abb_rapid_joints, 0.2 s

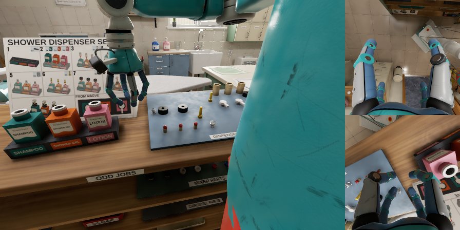R joints 54 69 -56 116 81 -89 83, 404 -307 125, 1 0 -100, 90 -44 1, 39, tips 0 -26 123, 27 0 123, 0 26 123, -27 0 123. L joints 80 67 -51 103 -78 108 -34, 436 285 323, 0 0 -100, 0 -100 0, 126, tips 0 73 123, 73 0 123, 0 -73 123, -73 0 123. Torso joints 543. Base. Head -58 31. Camera 124 -77 280, 45 -73 -52, -85 -53 0
T_ROB_R: MoveAbsJ [54.2,68.7,-55.8,116.0,81.2,-88.6,83.2], vmax, fine, tool0;
T_ROB_R: g_MoveTo 39.2;
T_ROB_R: Set_thumb [0.0,-26.2,122.6];
T_ROB_R: Set_index [26.5,0.0,123.3];
T_ROB_R: Set_middle [0.0,26.4,122.9];
T_ROB_R: Set_ring [-26.5,0.0,123.4];
T_ROB_L: MoveAbsJ [80.2,66.7,-51.1,103.3,-78.3,107.9,-33.6], vmax, fine, tool0;
T_ROB_L: g_MoveTo 126.1;
T_ROB_L: Set_thumb [0.0,72.7,123.1];
T_ROB_L: Set_index [72.8,0.0,123.1];
T_ROB_L: Set_middle [0.0,-72.8,123.1];
T_ROB_L: Set_ring [-72.8,0.0,123.1];
Set_torso [542.5];
Set_base [0.0,0.0,0.0];
Set_head [-58.0,31.0];

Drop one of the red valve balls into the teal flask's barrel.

T_ROB_R: MoveAbsJ [46.8,76.2,-55.6,124.2,79.0,-83.4,80.4], vmax, fine, tool0;
T_ROB_R: g_MoveTo 39.5;
T_ROB_R: Set_thumb [0.0,-25.9,122.6];
T_ROB_R: Set_index [26.0,0.0,123.2];
T_ROB_R: Set_ring [-26.8,0.0,122.6];
T_ROB_L: MoveAbsJ [80.2,66.8,-51.0,103.3,-78.3,107.9,-33.5], vmax, fine, tool0;
Set_base [-0.2,-0.1,0.0];
